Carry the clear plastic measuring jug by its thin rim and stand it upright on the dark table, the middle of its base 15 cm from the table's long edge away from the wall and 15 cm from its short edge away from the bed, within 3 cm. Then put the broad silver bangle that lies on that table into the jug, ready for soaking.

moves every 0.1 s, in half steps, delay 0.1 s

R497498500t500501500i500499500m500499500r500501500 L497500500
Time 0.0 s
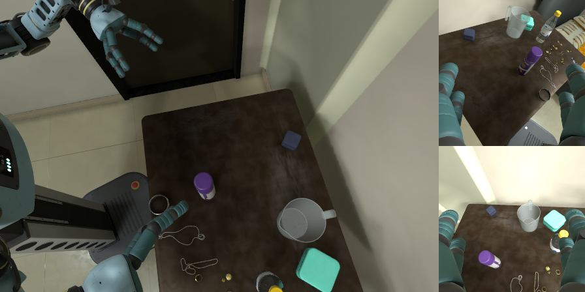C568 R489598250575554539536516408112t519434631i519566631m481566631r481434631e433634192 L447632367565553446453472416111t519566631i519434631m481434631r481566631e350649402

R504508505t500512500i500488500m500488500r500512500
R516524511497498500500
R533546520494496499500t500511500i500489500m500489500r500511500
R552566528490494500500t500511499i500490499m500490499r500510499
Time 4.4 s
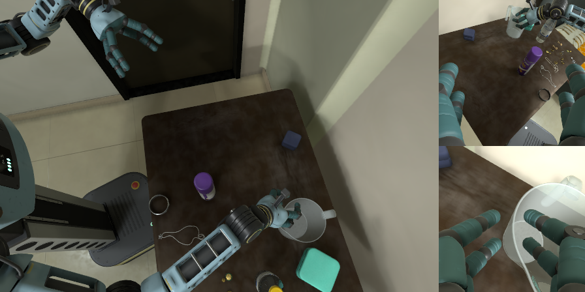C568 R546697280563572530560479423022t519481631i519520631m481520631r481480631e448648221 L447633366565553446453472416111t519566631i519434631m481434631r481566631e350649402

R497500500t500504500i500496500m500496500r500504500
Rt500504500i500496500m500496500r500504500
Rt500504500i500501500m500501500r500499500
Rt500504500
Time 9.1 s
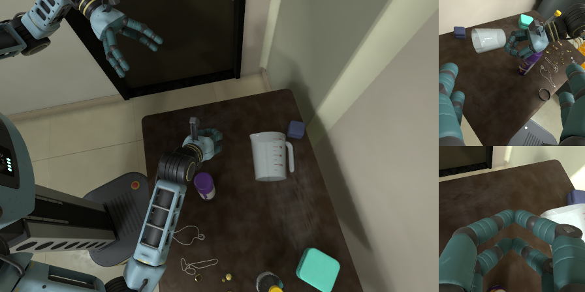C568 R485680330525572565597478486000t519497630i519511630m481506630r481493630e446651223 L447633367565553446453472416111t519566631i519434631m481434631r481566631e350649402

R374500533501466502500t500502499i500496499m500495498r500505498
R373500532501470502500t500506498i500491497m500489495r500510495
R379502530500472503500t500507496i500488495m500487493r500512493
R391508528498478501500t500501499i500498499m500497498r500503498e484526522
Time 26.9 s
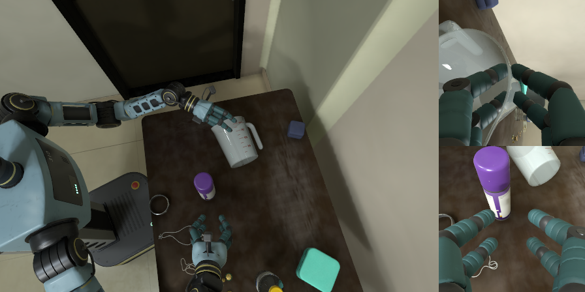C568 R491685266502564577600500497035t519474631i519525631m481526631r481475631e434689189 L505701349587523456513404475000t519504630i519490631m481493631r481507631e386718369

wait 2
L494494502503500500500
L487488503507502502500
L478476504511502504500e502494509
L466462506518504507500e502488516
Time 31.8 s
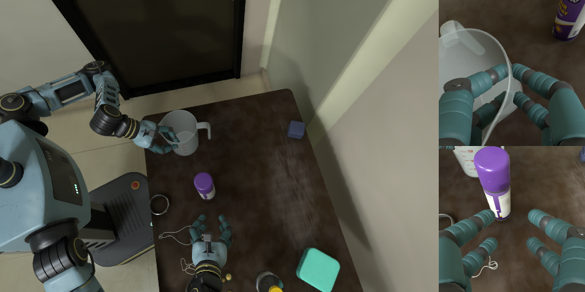C568 R491685266502564577600500497035t519474631i519525631m481526631r481475631e434689189 L456698331568574496471521407000t519505630i519491631m481493630r481507630e388691395

hold
hold
L498500501t500495498i500509496m500509496r500491496
Lt500499500i500499500m500501500r500501500
Lt500502500i500498500m500498500r500502500
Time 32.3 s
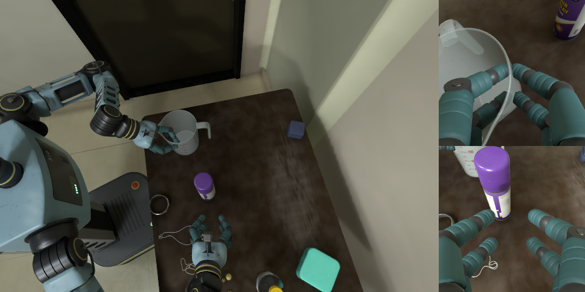C568 R491685266502564577600500497035t519474631i519525631m481526631r481475631e434689189 L456699331568573496471522407000t519505630i519490631m481493631r481508630e388691395

L498500501t500504500i500496500m500496500r500504500
Lt500512500i500490500m500489500r500510500
Lt500519500i500482500m500483500r500518500
Lt500515500i500488500r500514500
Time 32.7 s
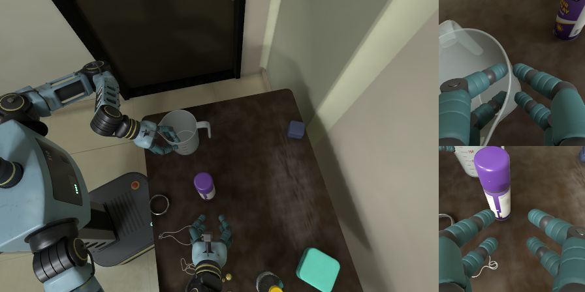C568 R491685266502564577600500497035t519474631i519525631m481526631r481475631e434689189 L456699331568573496471522407013t519513631i519484631m481486631r481514631e388691395

Lt500509500m500491500r500508500
Li500499500
hold
hold
hold
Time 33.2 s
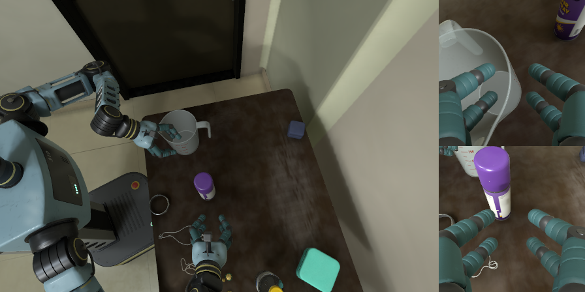C568 R491685266502564577600500497035t519474631i519525631m481526631r481475631e434689189 L456699331568574496471522407035t519525631i519474631m481475631r481525631e388691395

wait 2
R497494502 L497496500
R497484502e501484502 L497484500e500490497
R497468500e500466500 L497468500e500472497
R497448500e500450500 L496448501e502452499
R497434500e504436499 L496436501e504440499
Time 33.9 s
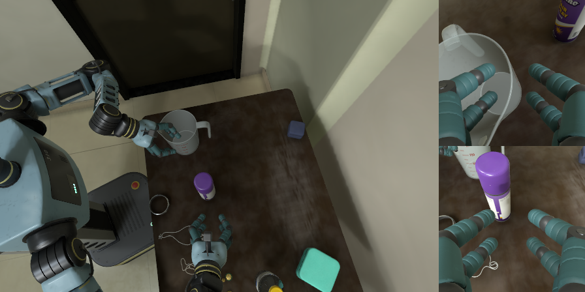C568 R491681266502564577600500497035t519474631i519525631m481526631r481475631e434685189 L456694331568574496471522407035t519525631i519474631m481475631r481525631e388688394

R496434501e504438499 L497436502e504442499
R498444501e503444500 L498444501e502448499
R498446501e500446500 L498446501e502448499
R498446501e500446500 L497446500e502448499
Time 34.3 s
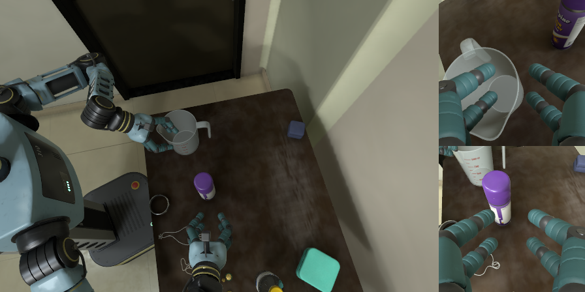C568 R491671266502564577600500497035t519474631i519525631m481526631r481475631e435675189 L456685331568574496471522407035t519525631i519474631m481475631r481525631e388678394

R496448501e500448500 L497448500e500448500
R496446501e500448500 L497446500e500448500
R496448501e500448500 L498448501e500448500
R497456500e498454501 L498456501e497454500
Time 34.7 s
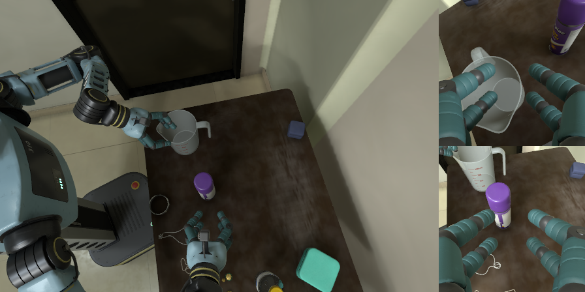C568 R491662266502564577600500497035t519474631i519525631m481526631r481475631e435667189 L456676331568574496471522407035t519525631i519474631m481475631r481525631e388670394

R497472500e498468501 L498472501e496468501
hold
hold
hold
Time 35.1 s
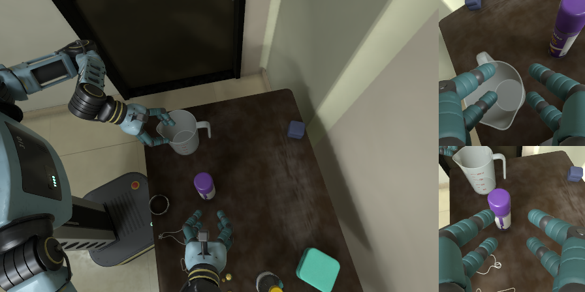C568 R491659266502564577600500497035t519474631i519525631m481526631r481475631e434663189 L456673331568573496471522407035t519525631i519474631m481475631r481525631e388666394

L495508486497504500500
L490520470494508499500
L487538447492516499500
L485550431489524499500
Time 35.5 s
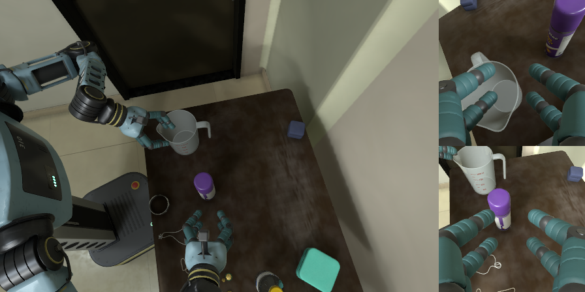C568 R491659266502564577600500497035t519474631i519525631m481526631r481475631e434663189 L456675327568573492468520407035t519525631i519474631m481475631r481525631e388668394

L484558419485532497500
L483564415482538496500
L481566416479540496500
L482568418479542496500
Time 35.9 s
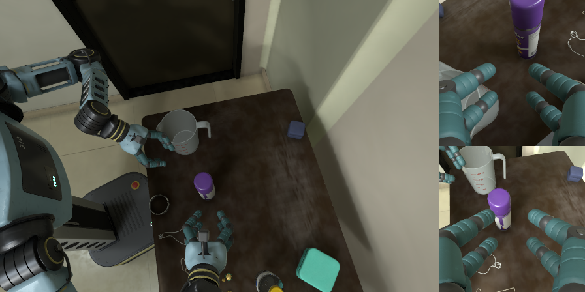C568 R491659266502564577600500497035t519474631i519525631m481526631r481475631e434663189 L453686313565571473451512414035t519526631i519474631m481475631r481525631e385675392

L482570418479542496500
L484574419479542496500
L484578424480540497500
L487582430482538496500
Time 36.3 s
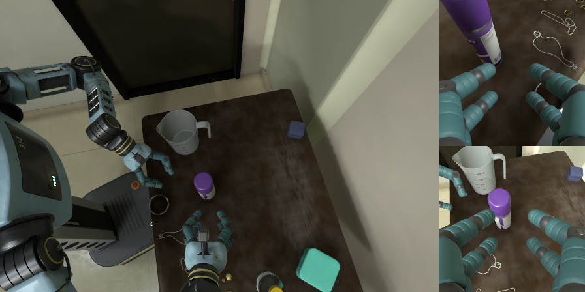C568 R491659266502564577600500497035t519474631i519525631m481526631r481475631e434663189 L451696301559566453434505425035t519526631i519474631m481475631r481525631e382680390

L488578441485530497500
L490572454489522499500
L491558472
L493546485497506500500
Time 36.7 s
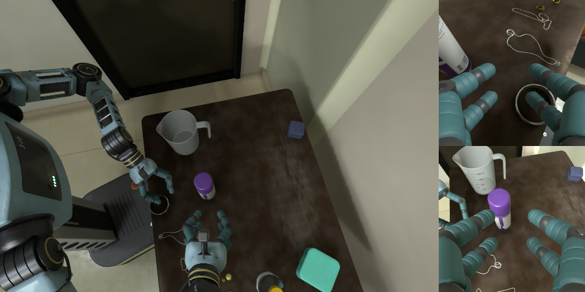C568 R491659266502564577600500497035t519474631i519525631m481526631r481475631e434663189 L449710290550561439422500437035t519526631i519474631m481475631r481525631e379687387

L495528494
hold
hold
hold
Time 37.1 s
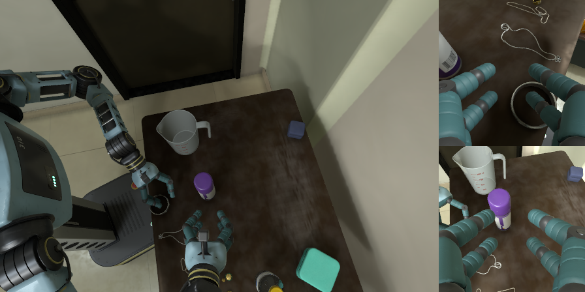C568 R491659266502564577600500497035t519474631i519525631m481526631r481475631e434663189 L449714289550561438422500438035t519526631i519474631m481475631r481525631e378688386

hold
L498514501t500496500i500505500m500505500r500496500
L498528501
L497540502i500505500m500505500r500496500
L497540502t500496500i500505500m500505500r500496500
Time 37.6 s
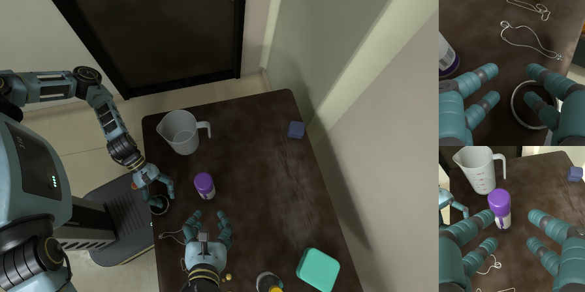C568 R491659266502564577600500497035t519474631i519525631m481526631r481475631e434663189 L449716289550561438422500438028t519522631i519478631m481478631r481522631e378689386

L497534502t500496500i500505500m500505500r500496500
L497526500i500505500m500505500r500496500
Lt500496500i500505500m500505500r500496500
L497506500t500496500i500505500m500505500r500496500
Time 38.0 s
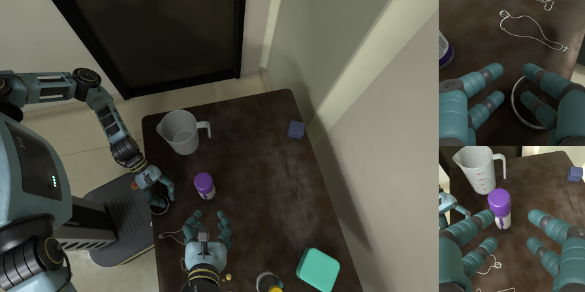C568 R491659266502564577600500497035t519474631i519525631m481526631r481475631e434663189 L449722289550561438422500438017t519518631i519484631m481484631r481517631e376691385

Li500505500m500505500r500496500
Lt500496500i500505500m500505500r500496500
Lt500496500i500505500m500505500r500496500
Li500505500m500505500r500496500
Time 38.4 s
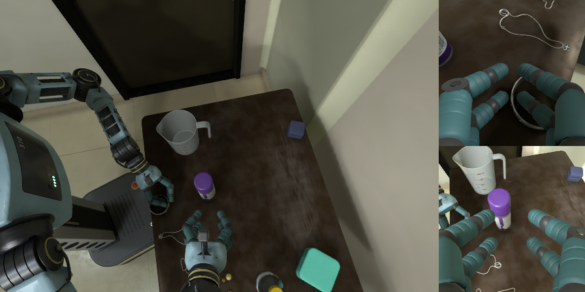C568 R491659266502564577600500497035t519474631i519525631m481526631r481475631e434663189 L449723289550561438422500438007t519513631i519490631m481490631r481513631e376691385

Lt500496500i500505500m500505500r500501500
Lt500496500i500505500m500505500
hold
Lt500496500m500502500
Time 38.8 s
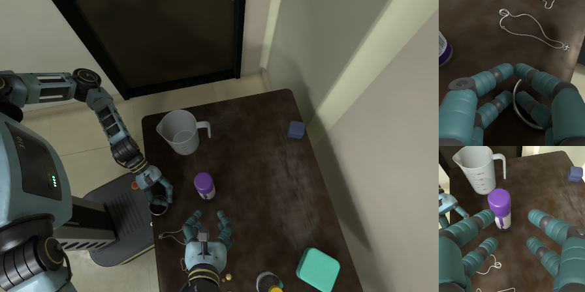C568 R491659266502564577600500497035t519474631i519525631m481526631r481475631e434663189 L449723289550561438422500438000t519509631i519494631m481495631r481513631e376691385

Lt500496501
Lt500499500i500502499m500502499r500499500
Lt500498498i500507497m500506497r500495498
Lt500497498r500494499
Li500508497m500506497
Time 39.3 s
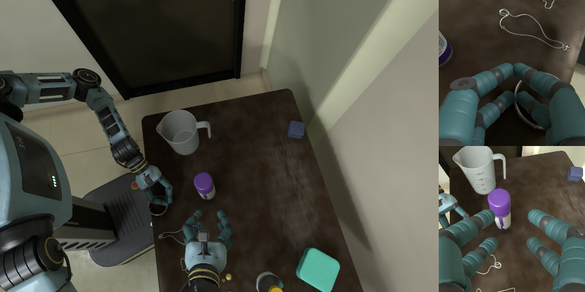C568 R491659266502564577600500497035t519474631i519525631m481526631r481475631e434663189 L449723289550561438422500438000t519508631i519495631m481497631r481513631e376691385

Lm500506498r500495499
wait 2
L498490501
L498478504i500506497r500495498
L500464510
L502454519t500497498
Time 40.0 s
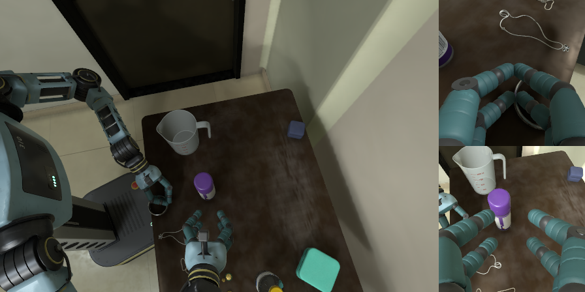C568 R491659266502564577600500497035t519474631i519525631m481526631r481475631e434663189 L449721289550561438422500438000t519508631i519496631m481497631r481513631e377690386

L503452528
L504456532i500505498
L504462532t500497499
L503472528
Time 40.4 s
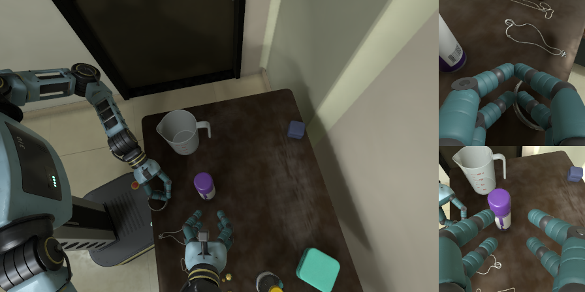C568 R491659266502564577600500497035t519474631i519525631m481526631r481475631e434663189 L450713294550561438422500438000t519508631i519496631m481497631r481513631e377686390

L503480518
Lt500498499
hold
hold
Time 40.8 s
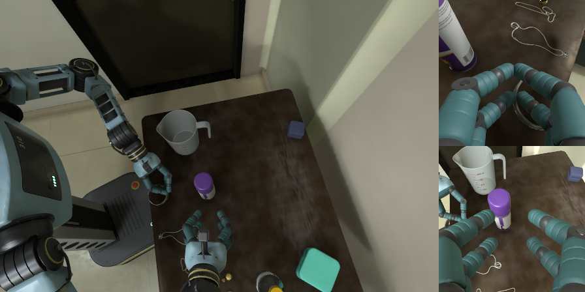C568 R491659266502564577600500497035t519474631i519525631m481526631r481475631e434663189 L451710297550561438422500438000t519509631i519496631m481497631r481513631e377685391

hold
L499490508
L503478518506500501500i500504498
L509460531511500501500
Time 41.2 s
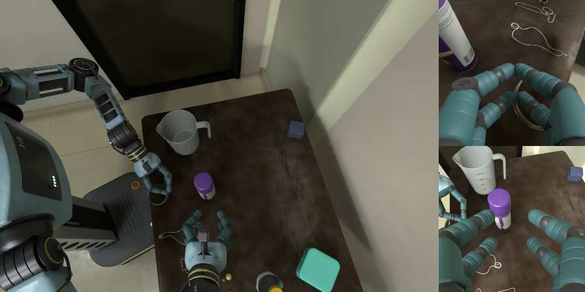C568 R491659266502564577600500497035t519474631i519525631m481526631r481475631e434663189 L451710297550561438422500438000t519509631i519496631m481497631r481513631e377684391

L512446541518500501500
L516432553525500503500
L520420563532500503500e535434516
L522410569541500504500
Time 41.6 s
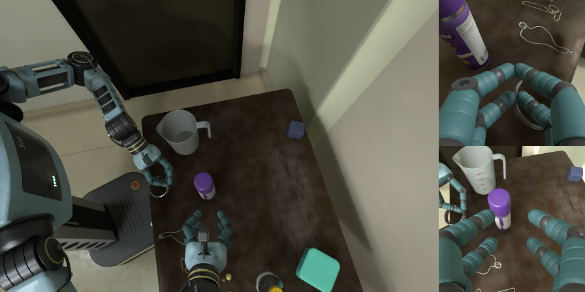C568 R491659266502564577600500497035t519474631i519525631m481526631r481475631e434663189 L453701304549568445422506438000t519509631i519496631m481497631r481513631e381675395

L523408570544500504500
L523406573546498505500
L523410573546498505500t500498499
L525414579548498504500
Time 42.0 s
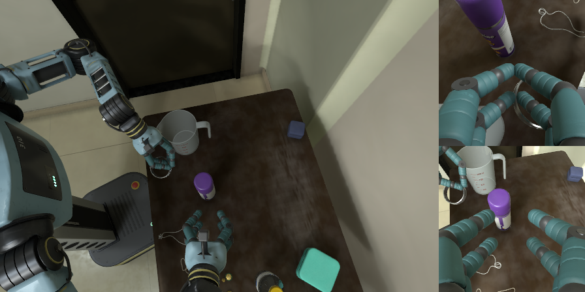C568 R491659266502564577600500497035t519474631i519525631m481526631r481475631e434663189 L457687316548580463422519441000t519509631i519496631m481497631r481513631e388661396

L528424582546500505500
L528438587544500504500
L528452587536500505500i500503498
L526468581530498503500
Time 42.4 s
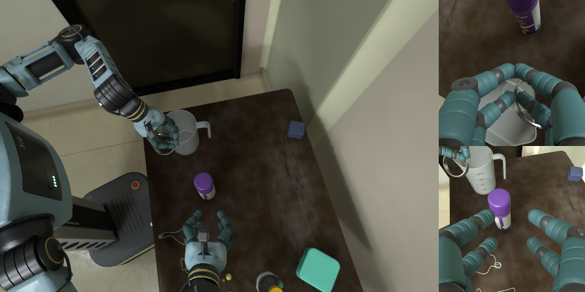C568 R491659266502564577600500497035t519474631i519525631m481526631r481475631e434663189 L462675330546588485421532447000t519509631i519496631m481497631r481513631e391649395

L523482570521498501500
L517492555516498501500
L512500541
L505500526
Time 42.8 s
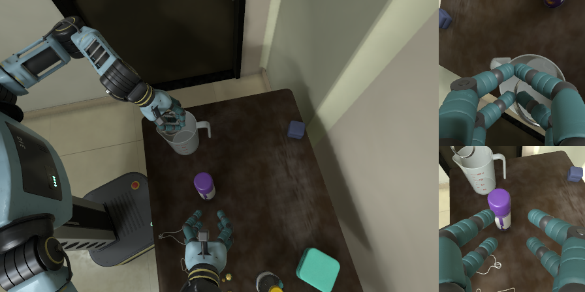C568 R491659266502564577600500497035t519474631i519525631m481526631r481475631e434663189 L466672341545589495421537451000t519509631i519496631m481497631r481513631e391646396

hold
hold
hold
hold
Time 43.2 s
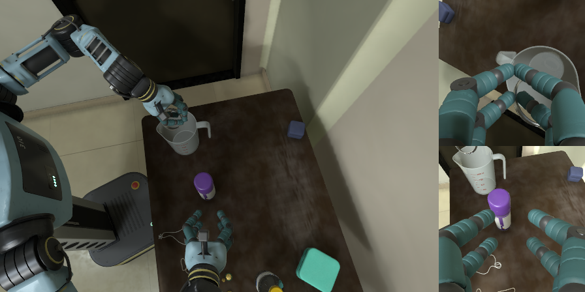C568 R491659266502564577600500497035t519474631i519525631m481526631r481475631e434663189 L467673344544590497421538451000t519509630i519496631m481497631r481513631e390645397

L497514500
L497532500
L498554501
L498568501
L498578501
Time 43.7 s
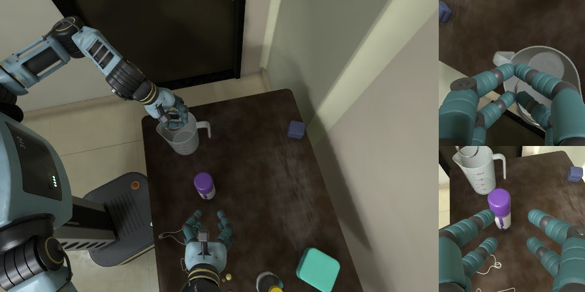C568 R491659266502564577600500497035t519474631i519525631m481526631r481475631e434663189 L467678344544590497421538451000t519509630i519496631m481497631r481513631e389649397

L496584501
L496588501
L496588501
L497588500
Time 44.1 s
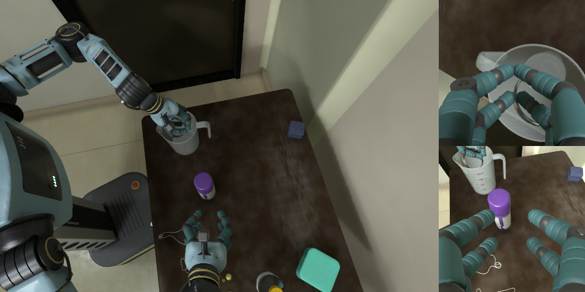C568 R491659266502564577600500497035t519474631i519525631m481526631r481475631e434663189 L467692344544590497421537451000t519509630i519496631m481497631r481513631e388655398

L497582500
L497574500
L496564501
L497548502
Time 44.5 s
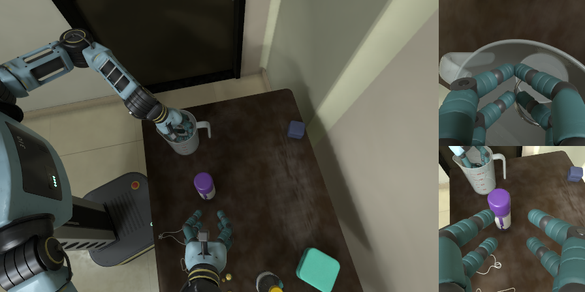C568 R491659266502564577600500497035t519474631i519525631m481526631r481475631e434663189 L467706344544590497421537451000t519509630i519496631m481497631r481513631e387661397

L497534502
L497518502
hold
L497502500
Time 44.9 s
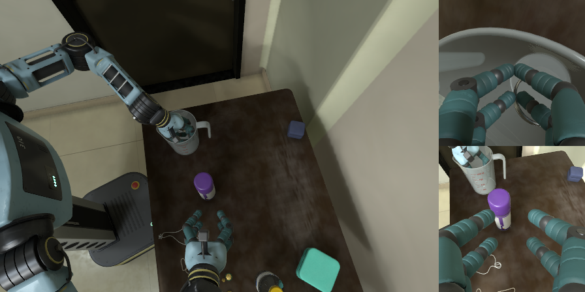C568 R491659266502564577600500497035t519474631i519525631m481526631r481475631e434663189 L467712344544590497421538451000t519509630i519496631m481497631r481513631e386662397

hold
hold
hold
Lt500499499i500503498m500504498
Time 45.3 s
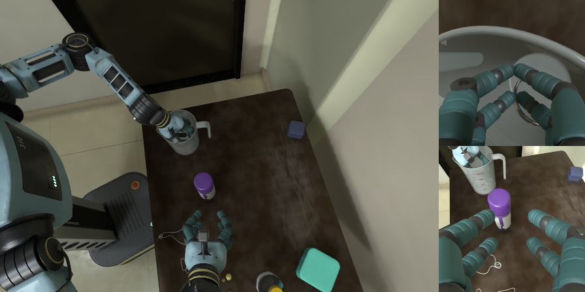C568 R491659266502564577600500497035t519474631i519525631m481526631r481475631e434663189 L467712344544590497421538451000t519509630i519496631m481497631r481513631e386663397

Lt500502500i500498499m500499499r500496499
Lt500505501i500492501m500493500r500499500
Lt500506501i500490501m500491500
Lt500504500m500491500
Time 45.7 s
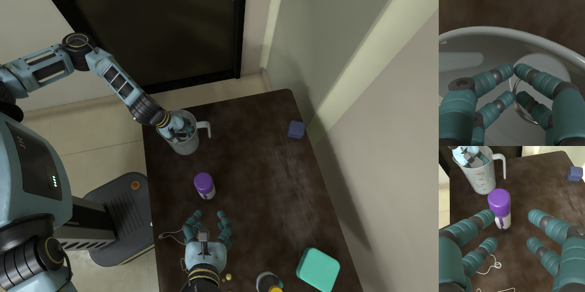C568 R491659266502564577600500497035t519474631i519525631m481526631r481475631e434663189 L467712344544590497421538451004t519512631i519492631m481494631r481513631e386662397

Li500496500m500494500
Lm500498500
Lt500499500
L498492501
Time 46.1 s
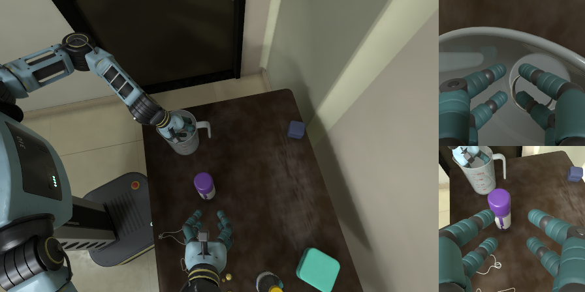C568 R491659266502564577600500497035t519474631i519525631m481526631r481475631e434663189 L467712344544590497421537451012t519515631i519486631m481487631r481512631e386662397

L498480501i500501500
L498460501
L496438501t500499500
L496420501
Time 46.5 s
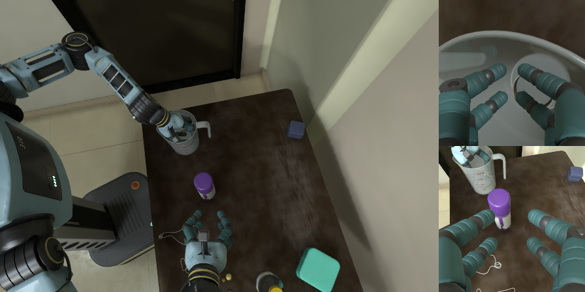C568 R491659266502564577600500497035t519474631i519525631m481526631r481475631e434663189 L467708344544590497421538451010t519514631i519487631m481487631r481512631e387660398

L497406500
L498400501e510462500
L498398501e514462495
L497402500
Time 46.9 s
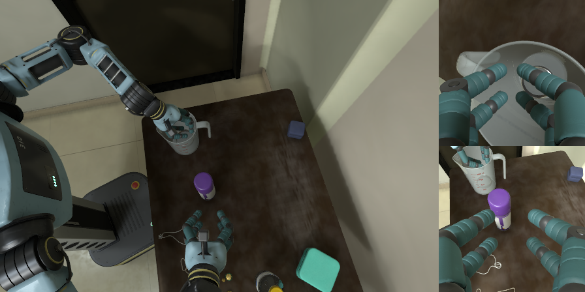C568 R491659266502564577600500497035t519474631i519525631m481526631r481475631e434663189 L467693344545589497421538451009t519513631i519487631m481487631r481512631e388654398

L497412500
L497432500
L497458500
hold
